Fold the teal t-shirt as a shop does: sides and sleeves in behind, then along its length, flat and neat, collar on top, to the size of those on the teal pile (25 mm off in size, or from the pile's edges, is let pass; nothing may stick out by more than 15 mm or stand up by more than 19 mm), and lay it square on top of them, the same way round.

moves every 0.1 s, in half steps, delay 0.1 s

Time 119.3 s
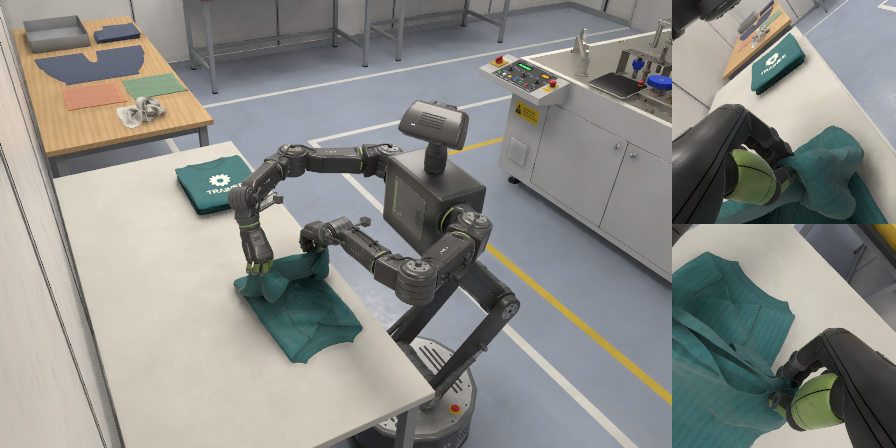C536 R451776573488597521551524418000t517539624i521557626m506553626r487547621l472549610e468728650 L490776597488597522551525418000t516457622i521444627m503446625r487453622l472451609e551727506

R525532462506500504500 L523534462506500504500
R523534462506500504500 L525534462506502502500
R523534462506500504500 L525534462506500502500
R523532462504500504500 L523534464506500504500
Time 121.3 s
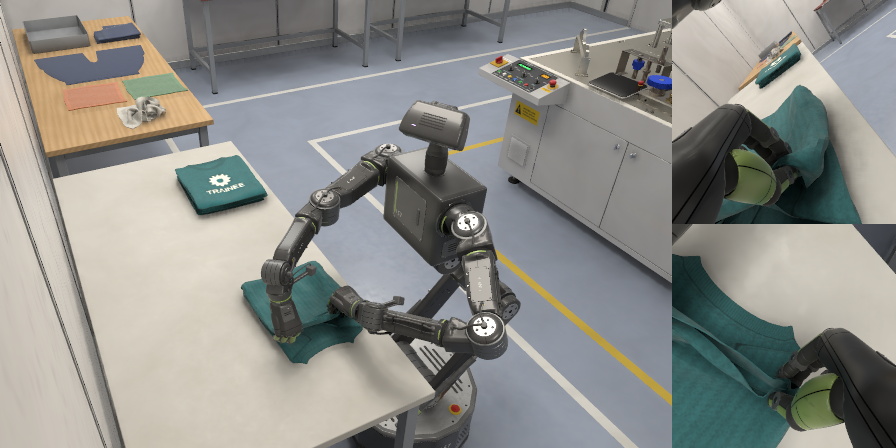C536 R470805540479590538548543424000t517539624i521556626m506553626r487547621l472549610e494742607 L509805565480590539548544424000t516457622i521443627m503446625r487453622l472451609e593755493

hold
hold
hold
hold
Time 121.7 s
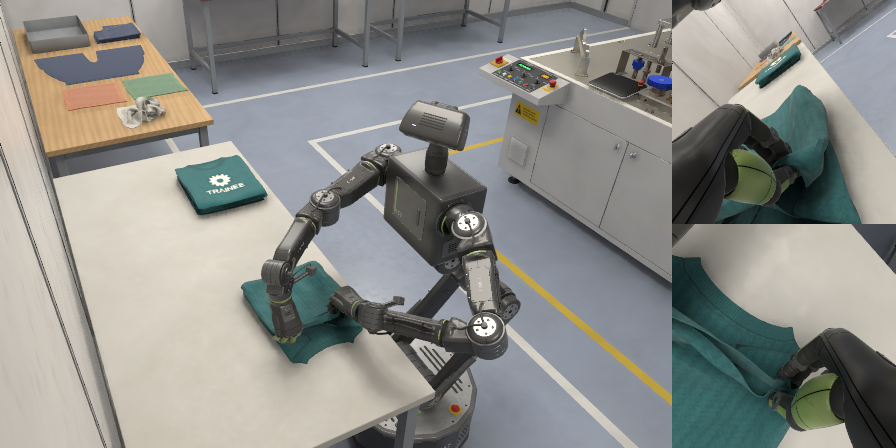C536 R470805540480590538548543424000t517539624i521556626m506553626r487547621l472549610e494742607 L510805564480590539548544424000t516457622i521443627m503446625r487453622l472451609e593755493

hold
L498498504
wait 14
R502498502 L502498500
L502498496498500500500
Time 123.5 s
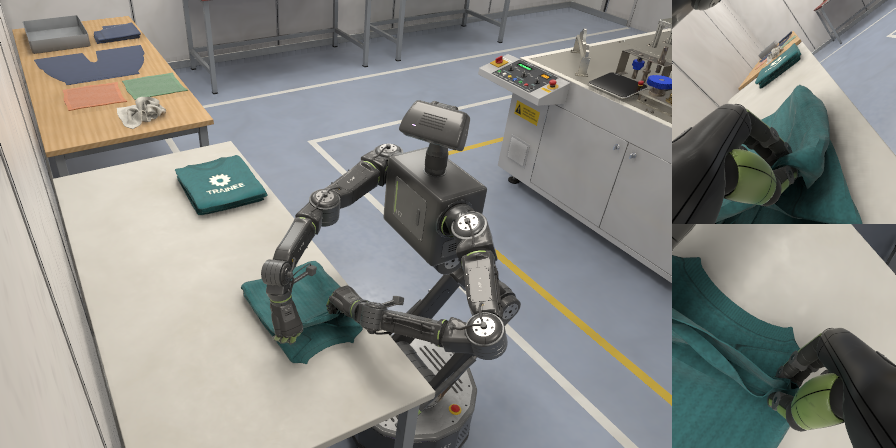C536 R470805540480590538548543424000t517539624i521556626m506553626r487547621l472549610e494742607 L509805565480590539548544424000t516457622i521443627m503446625r487453622l472451609e592755493

R504500500498500498500 L503500492496500498500
R506502498496500498500 L503502488496500498500
R506504496496500498500 L503502488496500498500
R506504496496502498500 L503504488496500498500
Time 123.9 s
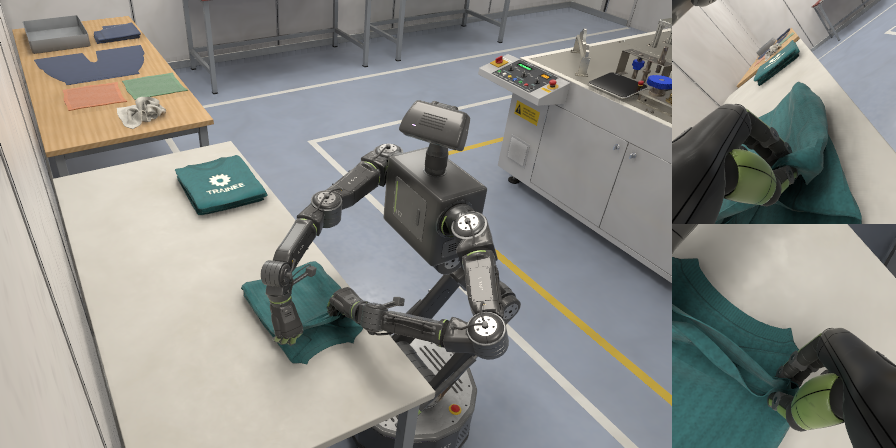C536 R471805539480591537548542423000t517539624i521556626m506553626r487547621l472549610e495743606 L510805562480591537548542423000t516457622i521443627m503446625r487453622l472451609e593755493

R508504495494500496500 L505506490494500496500
R506506496494500496500 L505508490494500496500
R504510498494500498500 L504508494494500498500
R506512498494500498500 L504510496494500498500
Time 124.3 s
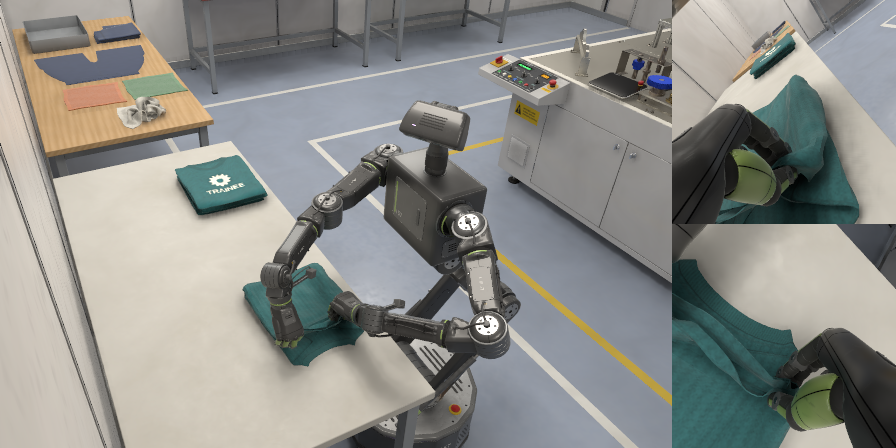C536 R472807537483593534549538421000t517539624i521556626m506553626r487547621l472549610e497744605 L510807559482593534549538421000t516457622i521443627m503446625r487453622l472451609e594754493

R504508500 L504508498496500498500
R504504500498500498500 L504506500498500498500
R504502502 L502504500498500498500
hold
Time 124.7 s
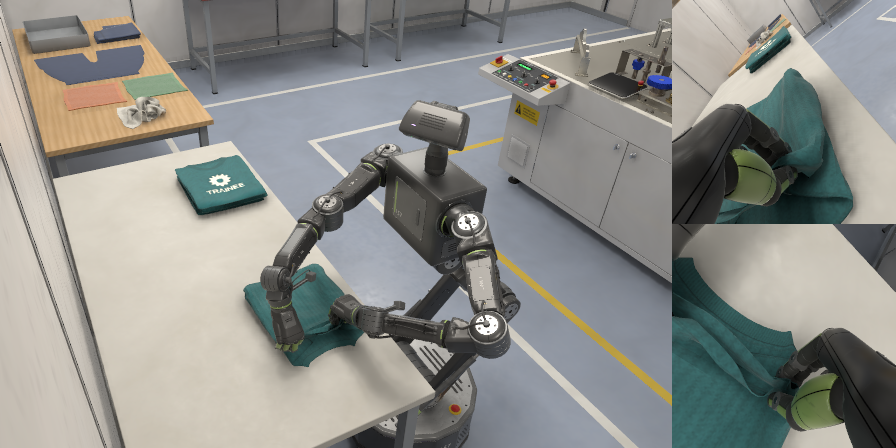C536 R472809535484594531549535420000t517539624i521556626m506553626r487547621l472549610e497745605 L511809558484594531550535420000t516457622i521443627m503446625r487453622l472451609e594754493

hold
hold
R502496504
Rt504537479
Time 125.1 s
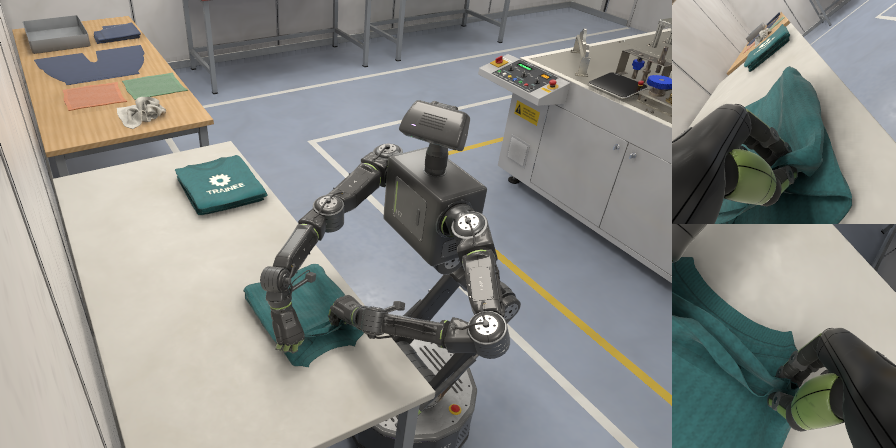C536 R472810535484594531550534420000t517539624i521556626m506553626r487547621l472549610e498746605 L511810558484594530550534420000t516457622i521443627m503446625r487453622l472451609e594754493

R504496504498500500500t502526487i499483492m499495496r500506501l499505501 L502496502498500500500t503478488i499517492m501505497r500494501l499494501
R502498504496500500500t499502498i500501498m498508499r499514501l498515501 L502496502496500500500t500502499i500498498m501492500r500486501l499484501
R502498504494500498500t498484501i500514500m499512500r499521500l500519500 L500498502494500498500t499519502i500485500m501487500r500475502l500477500
R504498504492500497500t498481501i500515499m499515500r500515500l500515499 L502498502494500496500t499523502i500485499m500485500r500483499l501483499
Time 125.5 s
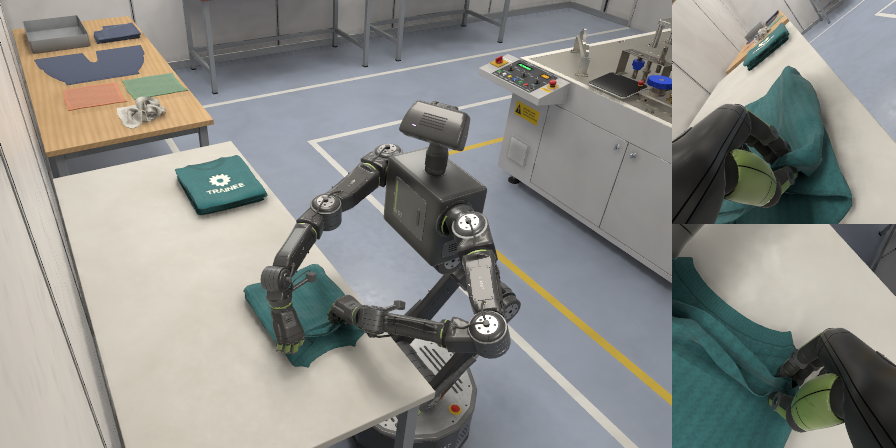C536 R472810535484594529550533420004t517540623i521558625m504558625r487556622l471559611e496746606 L511810558484594529550533420001t516457622i521442625m504441625r487443623l471440610e594753492

R502496502492500497500t499482501i500513500m500512500r501509499l501507499 L502498502494500496500t499520502i500488500m500488500r500490498l501492499
R502496502492500495500t500493500i500505500r501506500l501506499 L502498500490500495500t500508500i500496499m500494500l501496499
R506498498487500493500t500499500i500501500m500502500 L504496498487500493500t500501500m500499500
R506500498483500493500i500499500 L508498495485500493500i500501500e490478497
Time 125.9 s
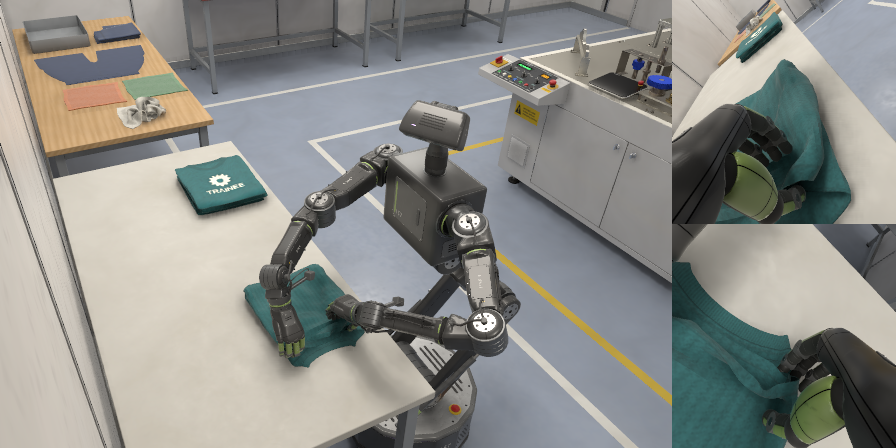C536 R473810534488597523551526418036t515521624i521573625m504572625r487570622l472572609e491746610 L512810557488597523551526418036t515479624i521428625m504428625r487429621l472427609e592751492

R508498495481500491500 L509498491483500493500
R509496491479500490500 L509498489481500491500
R511496487479500490500 L511498487481500489500
R511498487481500489500 L513498487481500491500
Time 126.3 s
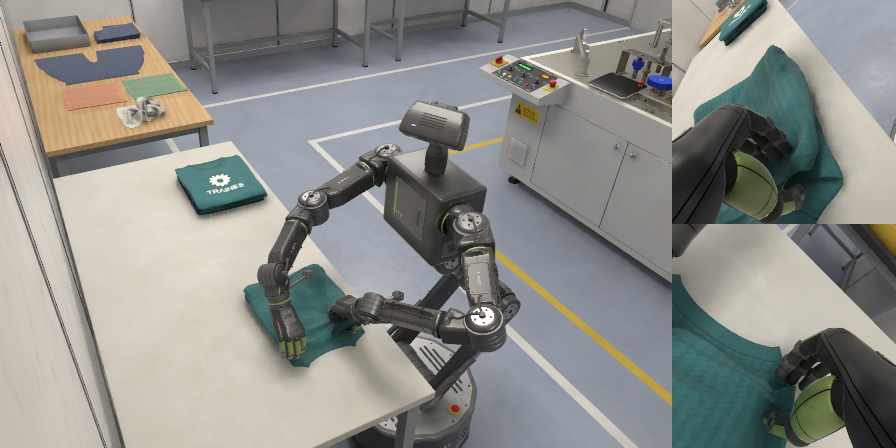C536 R475810532495599509552510415035t515522624i521572625m504572625r487572622l472574609e486749616 L514810554494599511552512415034t515478624i521429625m504429625r487428621l472426609e590747492

R511500485483500491500 L513498485483500493500
R513498483483500493500 L515498483485498493500
R515498483485500493500 L517498483487498493500
R515498481485500493500 L517496481488500495500
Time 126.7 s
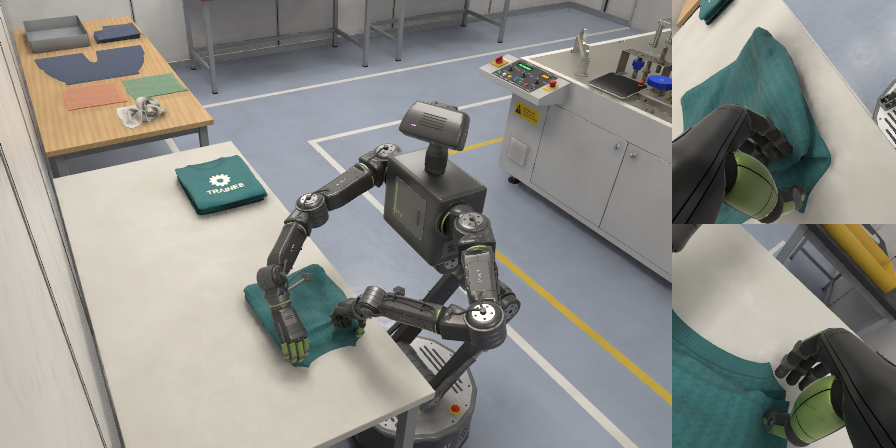C536 R478810527502600496552496415035t515522624i521572625m504572625r487572622l472574609e485752618 L517810550500600499553499415034t515478624i521429625m504429625r487428621l472426609e590744491

R515498481485500493500 L517498481490500495500
R511498483488500495500 L515498483490500495500
R509498489490500495500 L511498489492500495500
R508496493492500495500 L508496493494500496500
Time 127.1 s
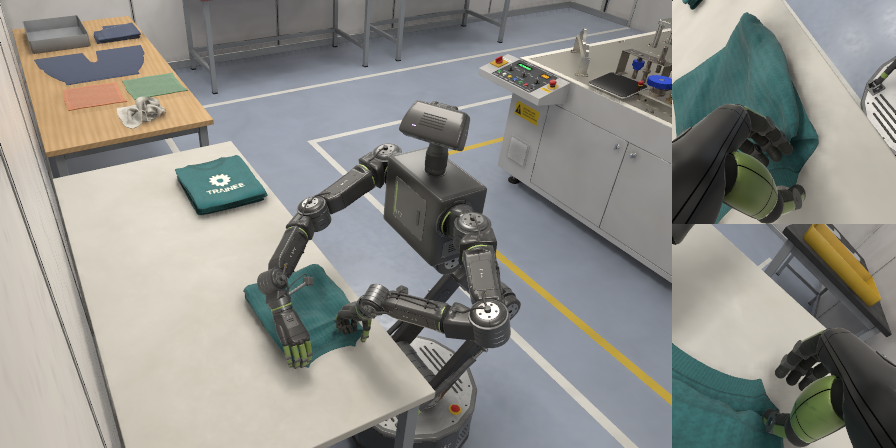C536 R480810522506599487552485416035t515522624i521572625m504572625r487572622l472574609e487755618 L521810545504600491552490415034t515478624i521429625m504429625r487428621l472426609e592743491

R504494500492500497500 L504494498496500498500
R502488502492500499500 L500490502496500498500
R500480506494500498500 L500482504
R498474506496500496500 L500474506498500498500
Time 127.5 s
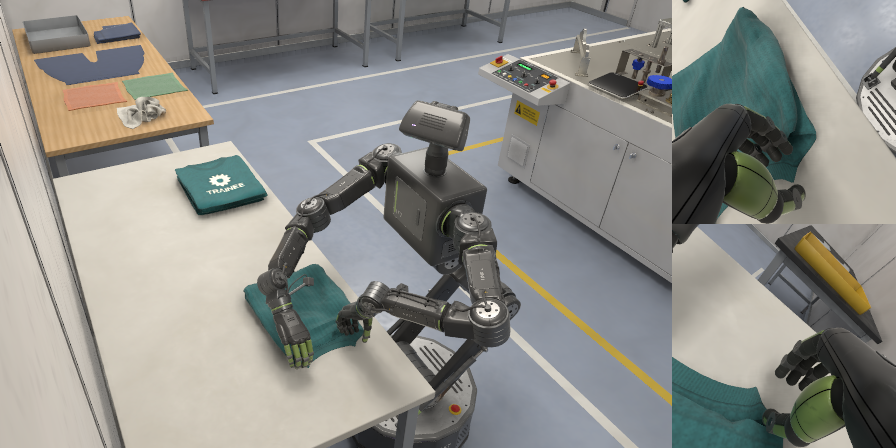C536 R481809521509598481551479417035t515522624i521572625m504572625r487572622l472574609e486757619 L521809544506599488552487416034t515478624i521429625m504429625r487428621l472426609e591742491

R498466506496500496500 L500468506
R501462508496500498500e485482513 L500464506498502500500
R499458512e481472515 L498460506498500500500
R497460512498500500500e485476513 L499460508
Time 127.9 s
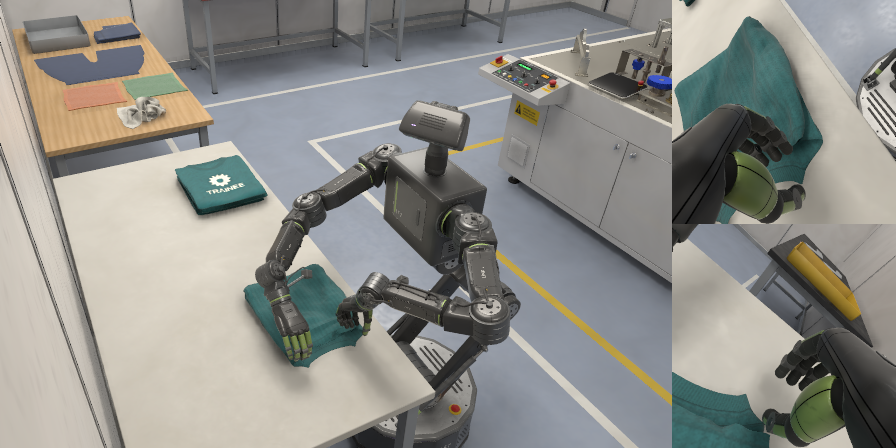C536 R481802522511597479551476417035t515522624i521572625m504572625r487572622l472574609e483755622 L521802545506599487552486416034t515478624i521429625m504429625r487428621l472426609e591740491

R499474508e492486507 L500474506
hold
L500498502
hold
